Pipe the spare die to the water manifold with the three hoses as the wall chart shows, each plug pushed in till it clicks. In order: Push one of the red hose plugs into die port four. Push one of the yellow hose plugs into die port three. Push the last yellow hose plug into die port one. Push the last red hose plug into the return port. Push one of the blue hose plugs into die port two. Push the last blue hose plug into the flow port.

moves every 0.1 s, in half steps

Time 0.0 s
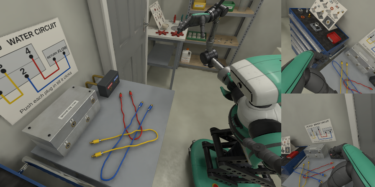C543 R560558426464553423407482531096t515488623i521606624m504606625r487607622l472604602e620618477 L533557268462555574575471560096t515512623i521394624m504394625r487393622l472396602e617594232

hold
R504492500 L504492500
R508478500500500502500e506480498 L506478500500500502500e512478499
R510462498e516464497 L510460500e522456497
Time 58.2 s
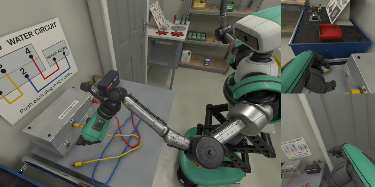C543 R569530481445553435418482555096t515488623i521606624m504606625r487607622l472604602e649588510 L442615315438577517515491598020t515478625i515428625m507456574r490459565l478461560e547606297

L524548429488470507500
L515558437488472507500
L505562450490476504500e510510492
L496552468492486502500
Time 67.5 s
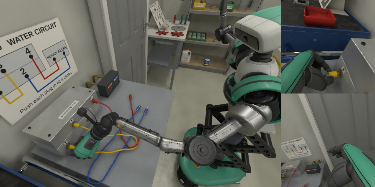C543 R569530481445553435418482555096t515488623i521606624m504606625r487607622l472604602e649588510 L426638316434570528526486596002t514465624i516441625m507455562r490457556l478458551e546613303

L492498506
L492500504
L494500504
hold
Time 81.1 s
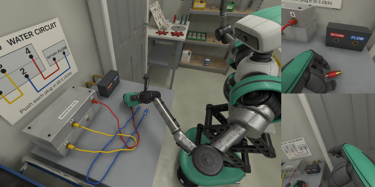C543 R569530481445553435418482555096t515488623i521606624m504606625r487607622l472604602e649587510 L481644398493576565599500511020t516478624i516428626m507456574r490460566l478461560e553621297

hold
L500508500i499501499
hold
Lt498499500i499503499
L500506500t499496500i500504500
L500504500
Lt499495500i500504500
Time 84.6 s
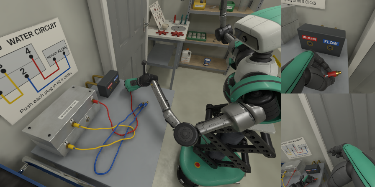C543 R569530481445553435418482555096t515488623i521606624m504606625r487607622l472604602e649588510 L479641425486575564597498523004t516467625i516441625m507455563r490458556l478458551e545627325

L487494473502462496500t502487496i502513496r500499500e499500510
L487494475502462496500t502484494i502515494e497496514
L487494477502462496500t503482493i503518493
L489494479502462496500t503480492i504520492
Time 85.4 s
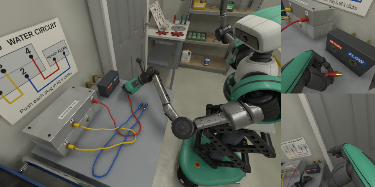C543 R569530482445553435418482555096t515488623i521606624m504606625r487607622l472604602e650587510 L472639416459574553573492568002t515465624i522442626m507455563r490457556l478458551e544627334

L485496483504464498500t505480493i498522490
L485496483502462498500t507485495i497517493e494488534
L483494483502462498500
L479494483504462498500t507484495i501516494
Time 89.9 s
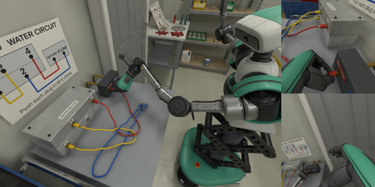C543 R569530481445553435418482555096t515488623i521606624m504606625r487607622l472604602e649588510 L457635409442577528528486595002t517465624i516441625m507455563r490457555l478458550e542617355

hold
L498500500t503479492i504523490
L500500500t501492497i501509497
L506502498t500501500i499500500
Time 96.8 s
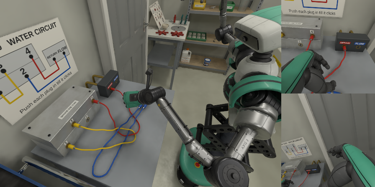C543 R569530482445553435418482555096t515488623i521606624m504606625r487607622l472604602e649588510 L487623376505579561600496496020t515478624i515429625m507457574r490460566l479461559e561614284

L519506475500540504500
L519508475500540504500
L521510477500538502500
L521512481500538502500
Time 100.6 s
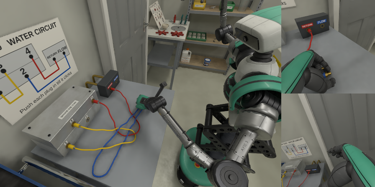C543 R569530481445553435418482555096t515488623i521606624m504606625r487607622l472604602e649587510 L507644386527586544585500448011t516472624i515435625m507456574r490460566l478461560e564619284

hold
Lt498500500
L504506500
L514500493
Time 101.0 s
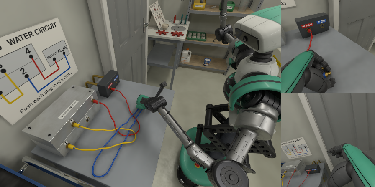C543 R569530482445553435418482555096t515488623i521606624m504606625r487607622l472604602e649588510 L507644385527585544585500448010t516471624i515435625m507456574r490460566l478461560e564619284

L523498489t498501501
L529498485t498502501
L529498481t498502501
L527500481
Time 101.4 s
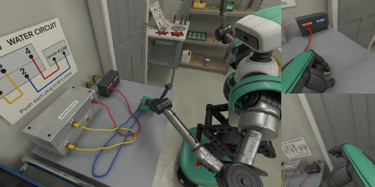C543 R569530482445553435418482555096t515488623i521606624m504606625r487607622l472604602e649587510 L513643382527586544585500448011t514471625i515435625m507456574r490460566l478461560e568613278

L519498487
L508490498
L492478500
L480466491t501500499
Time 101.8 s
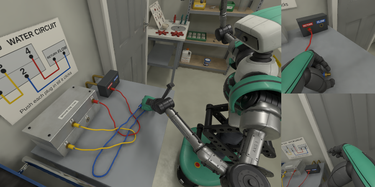C543 R569530482445553435418482555096t515488623i521606624m504606625r487607622l472604602e649588510 L513640381527585544585500448011t514472625i515435625m507456574r490460566l478461560e568609276

L473464479
L470470467
L476480469t501500500
hold
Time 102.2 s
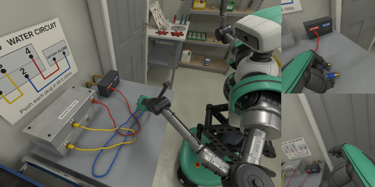C543 R569530481445553435418482555096t515488623i521606624m504606625r487607622l472604602e649587510 L508635375527585544585500448011t515472624i515435625m507456574r490460566l478461560e569606276

hold
L500500500
hold
hold
L500500500t500501500i500499500
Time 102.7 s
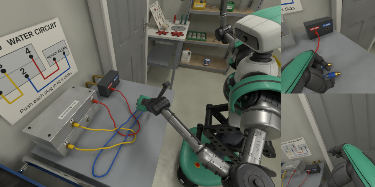C543 R569530482445553435418482555096t515488623i521606624m504606625r487607622l472604602e649587510 L508635375527586544585500448011t515472624i515435625m507456574r490460566l478461560e569606275

L494508504502504498500t500506500i500494500
L491518510506510496500
L491526510510514494500
L491528510512516491500
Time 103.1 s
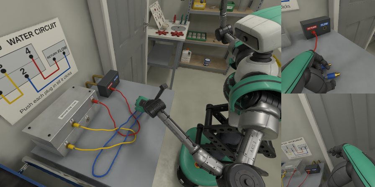C543 R569530482445553435418482555096t515488623i521606624m504606625r487607622l472604602e649587510 L507638377532583546582500443019t515477624i515429625m507456574r490460566l478461560e567613278

L492528506510512494500
L496526506
L500522502
L500514500500502500500
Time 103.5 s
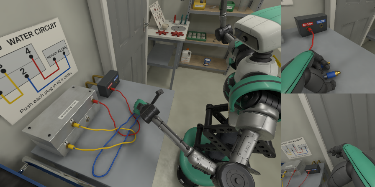C543 R569530482445553435418482555096t515488623i521606624m504606625r487607622l472604602e649587510 L506644378537580547579500438020t515478624i515429625m507456574r490460566l478461560e567618281

hold
hold
hold
Lt498500500
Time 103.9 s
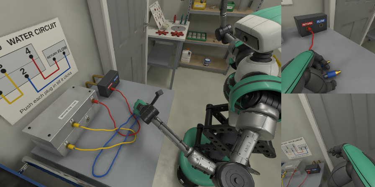C543 R569530481445553435418482555096t515488623i521606624m504606625r487607622l472604602e649587510 L506644378537580547578500438020t516478624i515429625m507456574r490460566l478461560e566618282

hold
Lt499495500i500504500
L500502502
Li500505500
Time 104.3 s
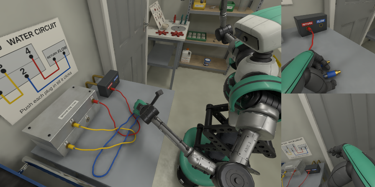C543 R569530482445553435418482555096t515488623i521606624m504606625r487607622l472604602e649588510 L506644378537580547578500438016t516475624i516431625m507457574r490460566l478461560e566618282

Lt499496500i500505500
Lt499496500i500505500
Li500505500
Lt498496500i500505500
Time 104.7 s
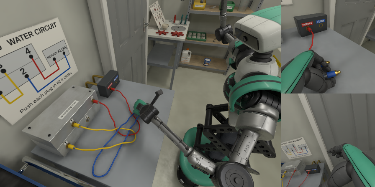C543 R569530482445553435418482555096t515488623i521606624m504606625r487607622l472604602e649587510 L506644378537580547578500438009t517471624i516437626m507457574r490460566l478461560e566619282

Lt498496500i500506500
Lt498495500i500506500
Lt499495500i501506500
L500498498t499496499i501505499
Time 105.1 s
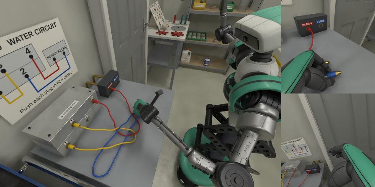C543 R569530482445553435418482555096t515488623i521606624m504606625r487607622l472604602e649587510 L506644378537580547578500438005t516469625i516441626m507457574r490460566l478461560e566619282

L500492498t500488496i502513495m500500498r500500498l501500498
L500490500t500481493i503519492m500500497r500500497
L502492500t500487496i502512495m500500497l501500497
L502496500t500490497i501509497m500500497r500500497l501500497
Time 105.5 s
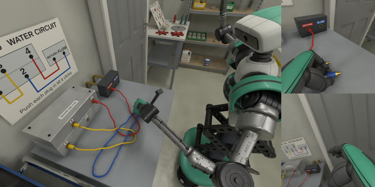C543 R569530482445553435418482555096t515488623i521606624m504606625r487607622l472604602e649587510 L506643378537580547578500438003t515468624i516443626m507456572r490460564l479461558e566618282

Lt501490497i502510497m500500497r500500497
Lm500500497r500500497l501500497
L506500508500498500500t501489497i502512496m500500497r500500497
L517498521500496500500m500500497l500500498
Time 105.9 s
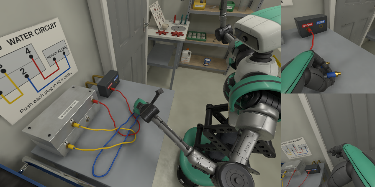C543 R569530481445553435418482555096t515488623i521606624m504606625r487607622l472604602e649587510 L507642379537580547579500438004t515468624i516442626m507456568r490460560l480461554e566618281

L528498537500492500500t501488497m500500497r500499497l500500498
L534496546500488500500m500500497l500499498
L539498550500484500500
L541496550500484500500m500499497r499499499l500499499
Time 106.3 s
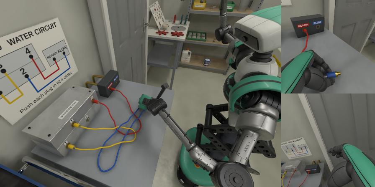C543 R569530482445553435418482555096t515488623i521606624m504606625r487607622l472604602e649587510 L514642389533580550584500446004t515468625i516442626m507456565r490459558l479460552e566619282

L541498550502486500500
L539496552502490500500
L536498548500494500500r500499499l500499499
L530498539
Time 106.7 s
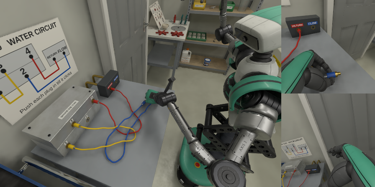C543 R569530482445553435418482555096t515488623i521606624m504606625r487607622l472604602e649587510 L521642399529580553587500451004t515468625i516442626m507455563r490459557l479459551e564623287

L515494525500494500500
L495488512502484500500t502488497r500499499l500499500
L480482501502474500500
L468480494502466498500
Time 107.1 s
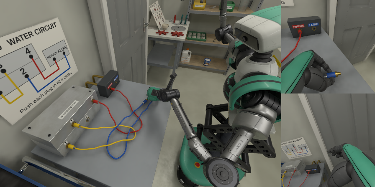C543 R569530482445553435418482555096t515488623i521606624m504606625r487607622l472604602e649587510 L520640401524579556592500461004t515468625i516442626m507455563r490458556l478458551e563625288

L461480488504462498500
L457480482506460498500t502487496i502513495r500499500
L455482474506460498500t502488496i502512496
L452484468506462498500e500496498
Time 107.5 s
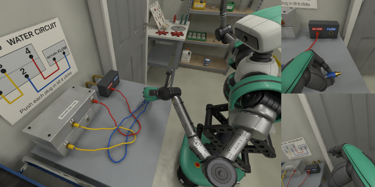C543 R569530482445553435418482555096t515488623i521606624m504606625r487607622l472604602e649587510 L511635398508577563599499488004t515468625i516443626m507455563r490457556l478458551e563626289

L450486462506462498500i502511496
L450486456508462500500
L450486452508462500500
L449484446506462500500
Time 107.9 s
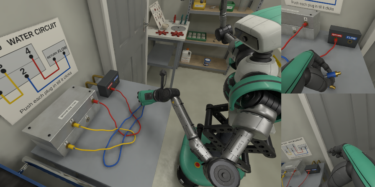C543 R569530482445553435418482555096t515488623i521606624m504606625r487607622l472604602e649587510 L499632389491573568599498515004t516468624i516443626m507455563r490457556l478458551e564625288

L449484444506462500500
L449486442506460502500
L449486440504460500500e496496500
L449486440502462500500e492494502
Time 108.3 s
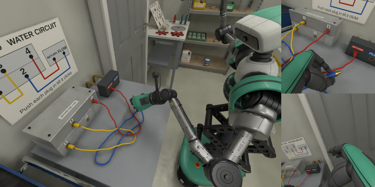C543 R569530482445553435418482555096t515488623i521606624m504606625r487607622l472604602e649588510 L488629377472570565591496542004t517468625i516443626m507455563r490457556l478458551e564625287

L449486440500462500500e488498509
L451486442500460500500e487502515
L451488444500460498500
L451488448500460500500t499486496i502512496
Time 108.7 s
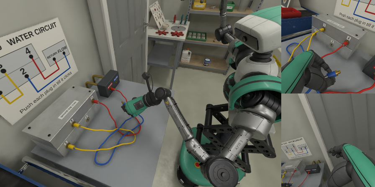C543 R569530482445553435418482555096t515488623i521606624m504606625r487607622l472604602e649587510 L475626363454570554573495569004t517468625i516443626m507455563r490457556l478458551e560625291

L452490454502462500500t499488496i502511496
L452492458502462500500t499487496i502512496
L450494462502460500500t499488496i502511496
L450496466500460500500t499487496i502513495
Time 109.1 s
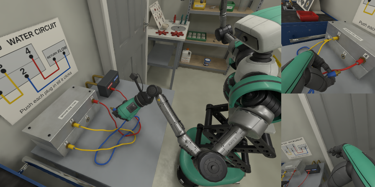C543 R569530482445553435418482555096t515488623i521606624m504606625r487607622l472604602e649588510 L465625355442570542554494584004t517468624i516443626m507455563r490457556l478458551e556627297

L449500473502462500500t499484495i502515494
L445506479502464500500t499482494i503517493
L439516485502472498500t499479493i503519492
L435526491500484494500t500477492i504521491e472488543
